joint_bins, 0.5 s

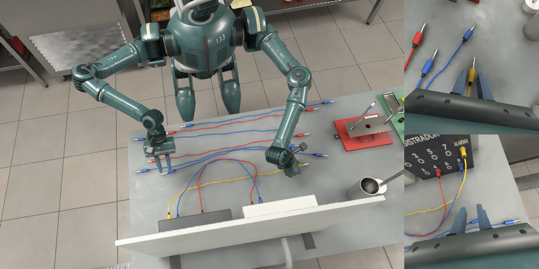R joints 116 51 -117 110 -108 61 -116, 552 -235 124, 57 0 -82, 1 -100 1, 24. L joints 91 21 -110 56 -106 96 -51, 594 296 16, -3 58 -82, 100 5 0, 24. Torso joints 286. Base. Camera 949 -76 1125, -46 0 -89, 15 99 -7

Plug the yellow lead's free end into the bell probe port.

128 128 128 128 128 128 128 56 128 127 128 127 128 128 128 1 128 128 128 128
